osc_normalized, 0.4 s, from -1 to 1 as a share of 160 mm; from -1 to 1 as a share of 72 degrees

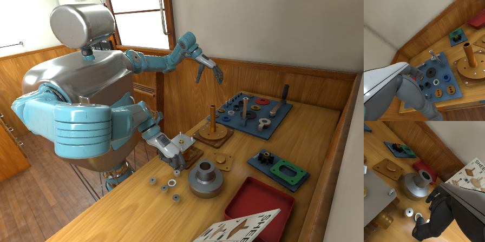R 405 -122 904, 0 1 -100, 92 -39 0, 28, tips 16 17 107, 16 77 108, 6 44 74. L 441 356 1041, 0 0 -100, -100 0 0, 96, tips 15 12 123, 21 -106 124, 4 -106 125. Base. Camera 630 -548 1397, -31 78 -54, 95 31 -9

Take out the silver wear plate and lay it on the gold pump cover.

[-0.039, 0.519, 0.320, 0.000, 0.000, 0.000, 0.41, 0.000, 0.000, 0.000, 0.000, 0.000, 0.000, 0.000, 0.000, 0.000, 0.000, 0.000, 0.000, 0.000, 0.000, 0.000, -1.00, 0.000, 0.000, 0.000, 0.000, 0.000, 0.000, 0.000, 0.000, 0.000, 0.000, 0.000, 0.000]
